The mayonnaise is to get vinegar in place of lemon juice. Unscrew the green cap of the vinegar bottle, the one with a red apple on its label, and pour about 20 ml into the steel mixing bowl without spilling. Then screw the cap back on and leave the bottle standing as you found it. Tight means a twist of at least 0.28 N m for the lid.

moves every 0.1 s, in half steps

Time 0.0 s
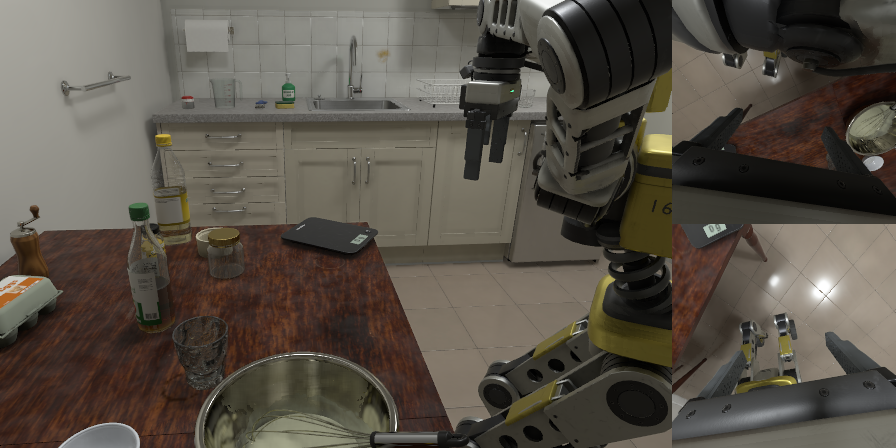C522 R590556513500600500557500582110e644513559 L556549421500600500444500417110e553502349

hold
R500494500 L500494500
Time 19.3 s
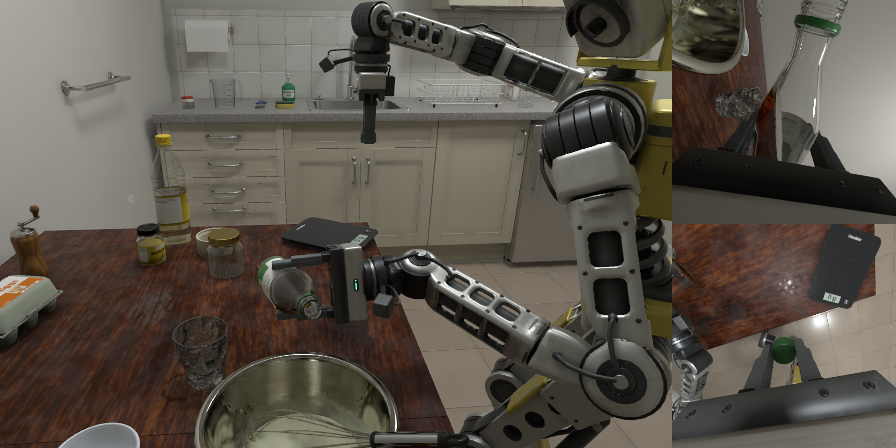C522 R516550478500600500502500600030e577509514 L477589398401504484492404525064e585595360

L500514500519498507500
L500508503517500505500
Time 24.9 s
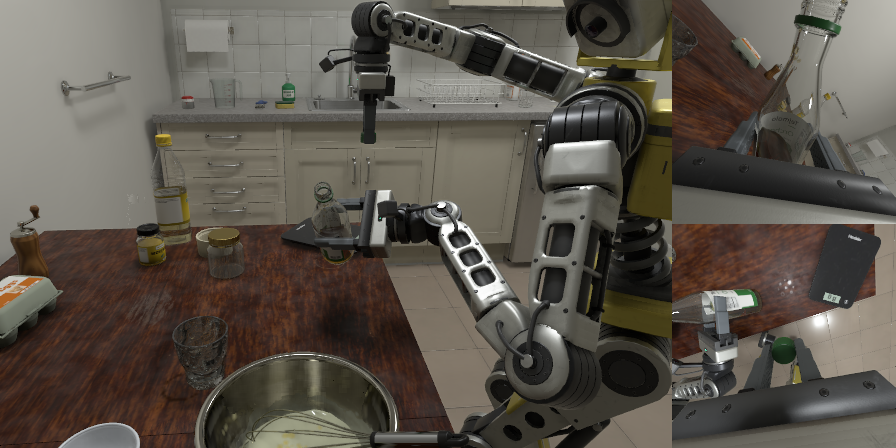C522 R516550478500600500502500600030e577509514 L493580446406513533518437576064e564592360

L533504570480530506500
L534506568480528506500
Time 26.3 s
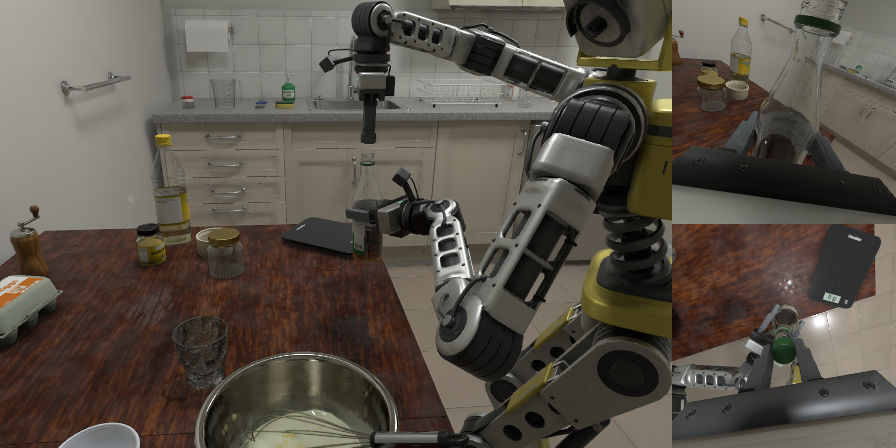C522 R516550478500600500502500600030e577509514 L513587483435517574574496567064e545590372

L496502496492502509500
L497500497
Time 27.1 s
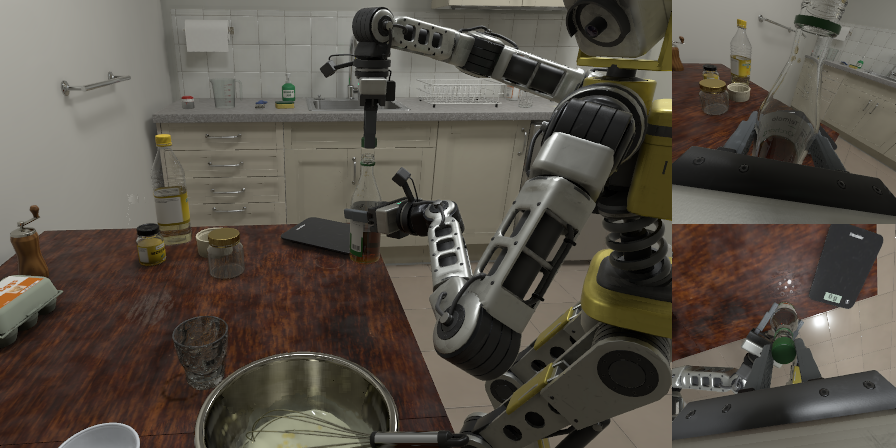C522 R517553478500600500502500600030e577510515 L512587482434517573575500567064e544589371

R501528501
R501526499
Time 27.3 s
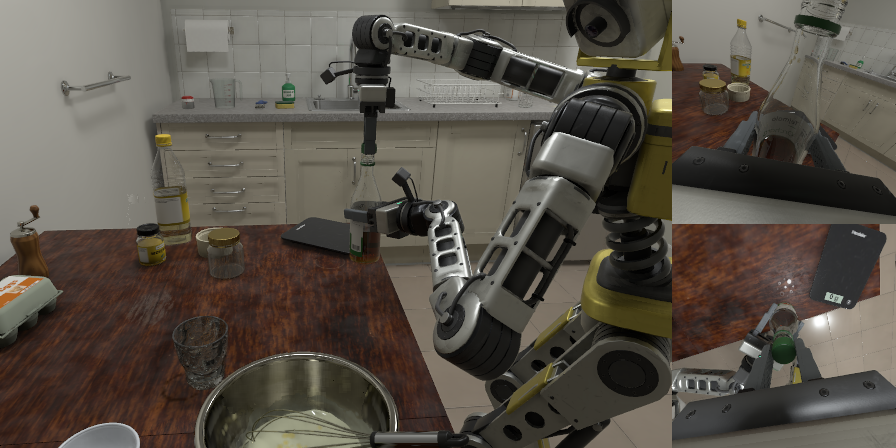C522 R517556478500600500502500600030e577512516 L512587482434517573575500567064e544589371

R501522499
R500518500 L500496500500500500500
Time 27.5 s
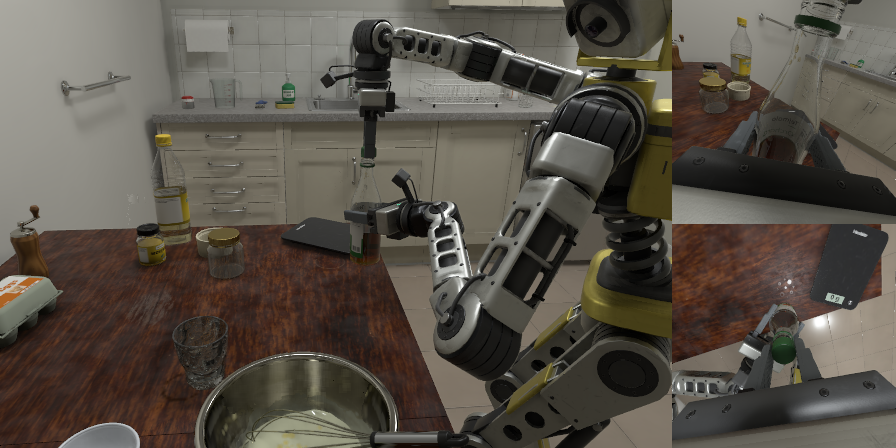C522 R517558478500600500502500600030e577512517 L512588482434518573574500567064e544589371

R501516499500504500500 L500492500
R501516499499528499500
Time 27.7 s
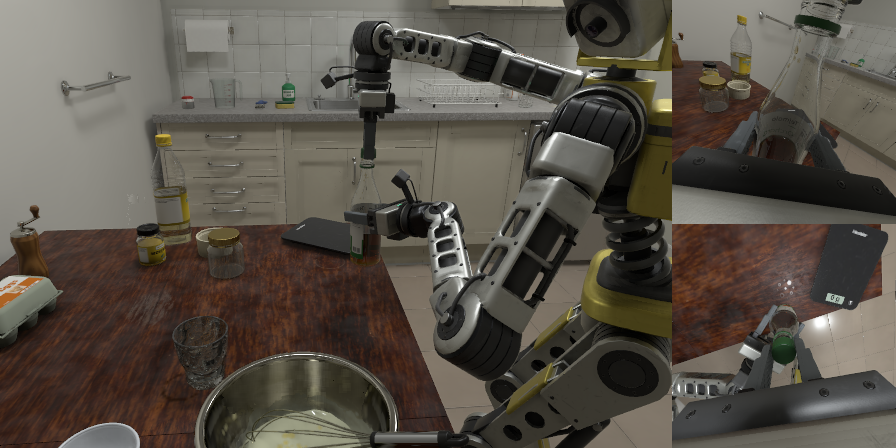C522 R517558478499600500505500600030e577513517 L512589482435518573575499567064e544589371

R501514499499558499500e500498500
R503514500500584497500e503490497
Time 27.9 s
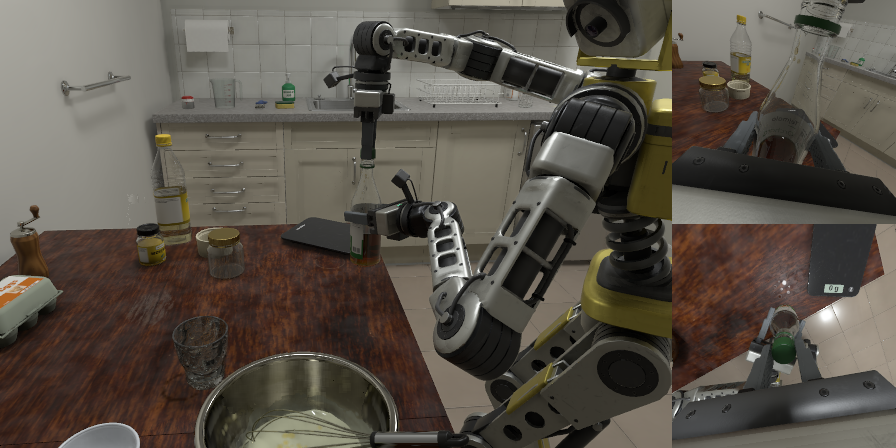C522 R516559478499600500530500595030e577512517 L512587482434517574575500566064e544589371

R503514500498602496500e503492497
R501504499499608499500e503492497
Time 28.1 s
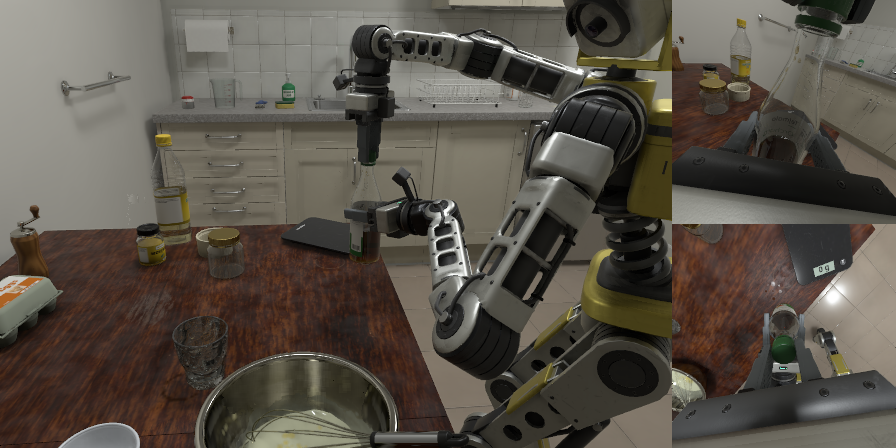C522 R516559478500600501564500577030e577511517 L512587482434518573575500567064e543589371

R501502499499610499500
R503504500497610500500
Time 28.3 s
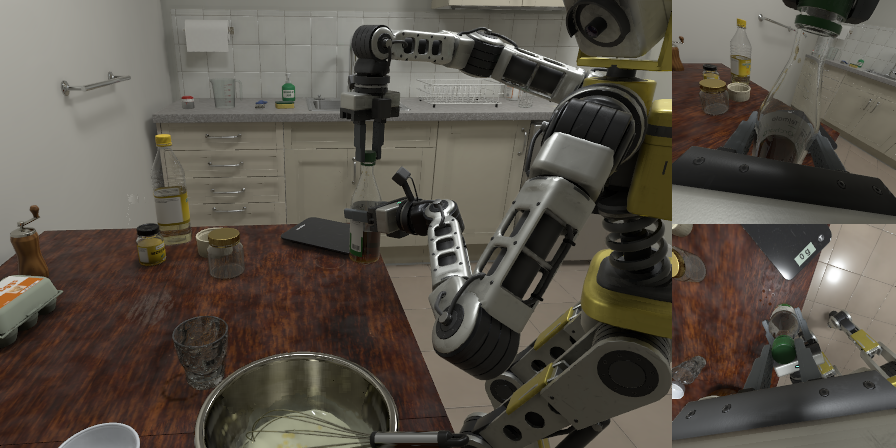C522 R516560478500600501589500546030e577510516 L512587482434518573575500567064e543589371

R503504500497610500500
R503502500499610499500
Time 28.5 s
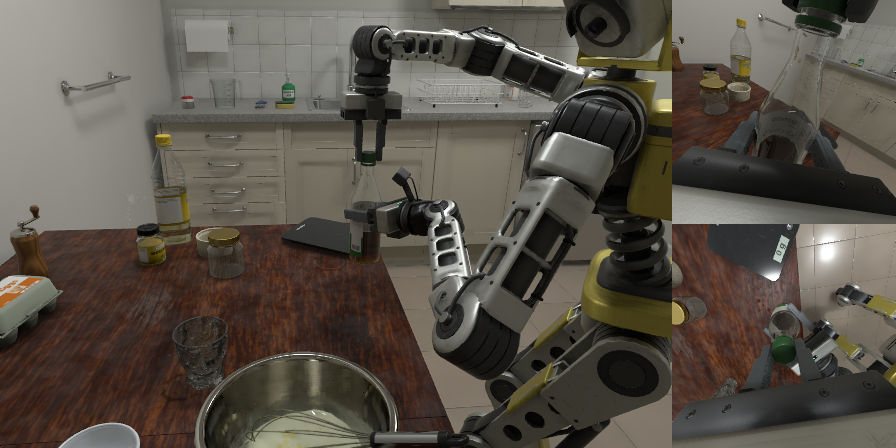C522 R517560478500600500600500507030e578509517 L512588482434518573575501567064e543589371

R501502499499610499500
R501502499499610499500
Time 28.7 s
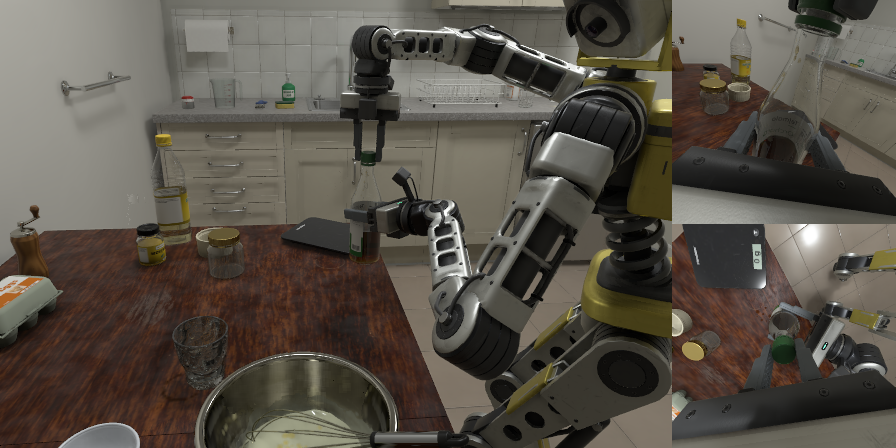C522 R517560478500600501594500467030e578508516 L512588482434518573575501567064e543589371

R501502499497610500500
R501502499497610500500
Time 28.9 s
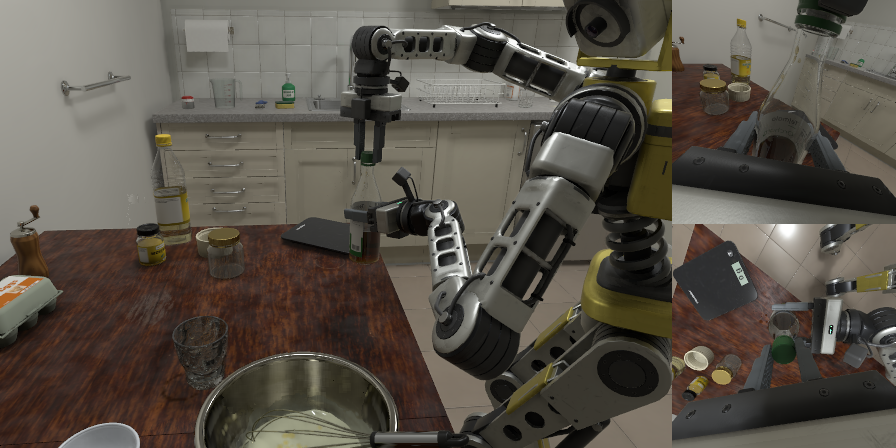C522 R517560478500600500574500433030e578507516 L512588482434518573575501567064e543589371

R501502499499610499500
R501502499499608499500
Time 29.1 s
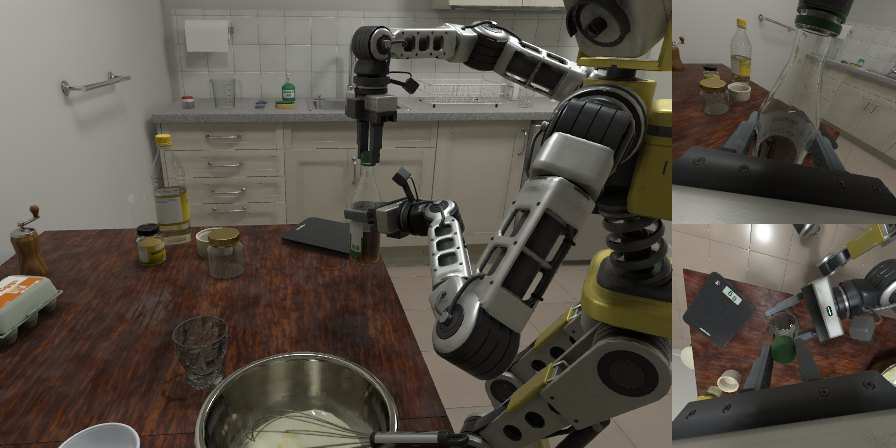C522 R517560478500600500541500409030e578506515 L512588482434518573575501567064e543589371

R501502499499608501500
R503502500499610501500e505480494
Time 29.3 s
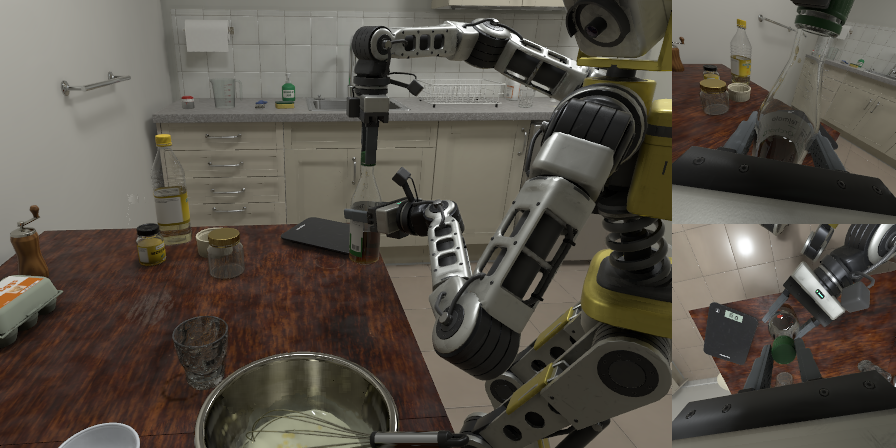C522 R517560478500600500503500400030e579505515 L512588482434517573575501567064e543589371

R501502499499610499500
R501502499499608499500
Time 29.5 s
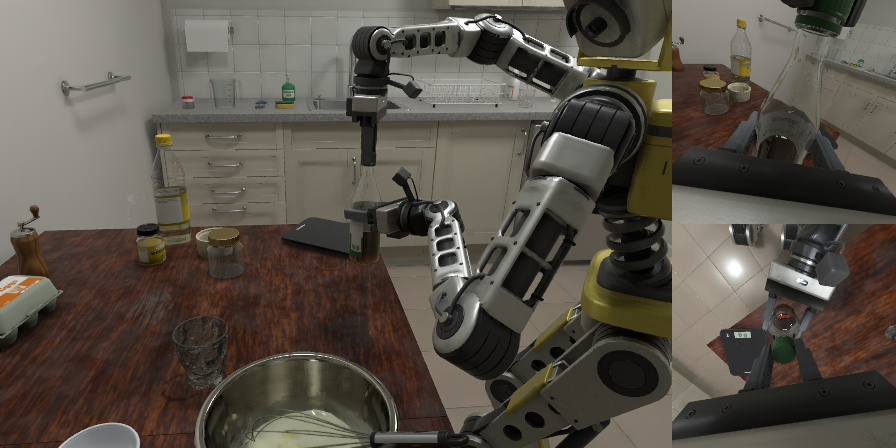C522 R517560478500600500463500407030e579503513 L512588482434517573575501567064e543589371

R501502499500608500500
R503500500500610500500
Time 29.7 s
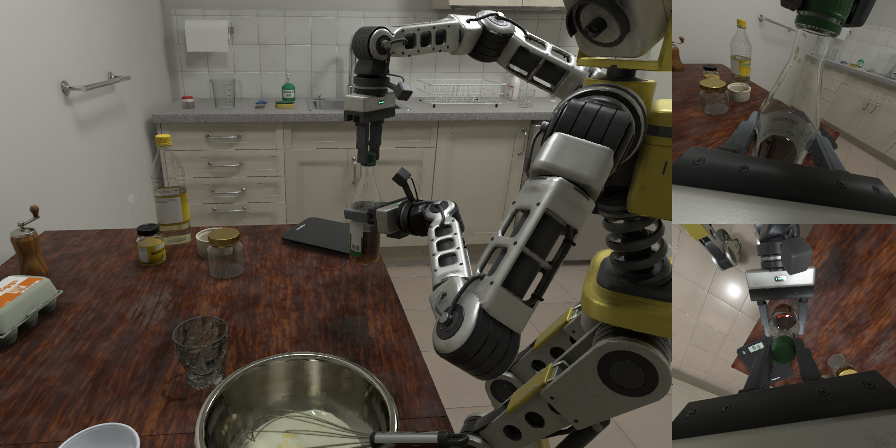C522 R517560478500600500430500429030e580501513 L512588482434517573575501567064e543589371

R501500499499610499500
R501502499499608499500
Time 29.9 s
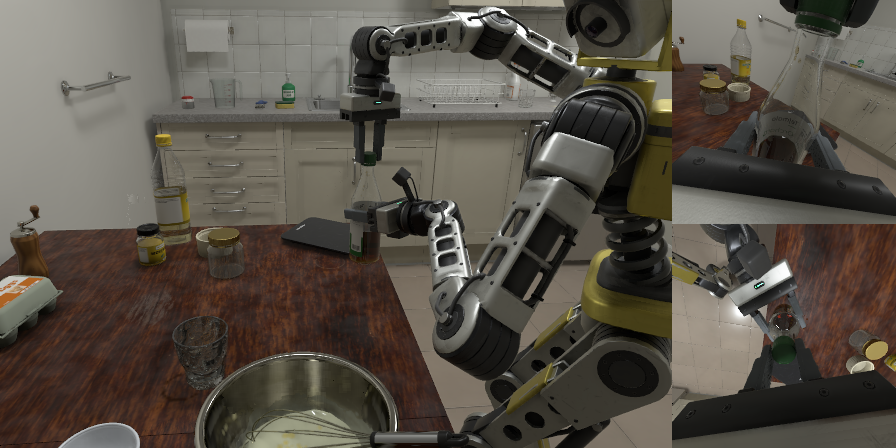C522 R517560478500600500407500462030e580500512 L512587482434517573575500567064e543589371

R501502499500606500500
R503500500500592500500
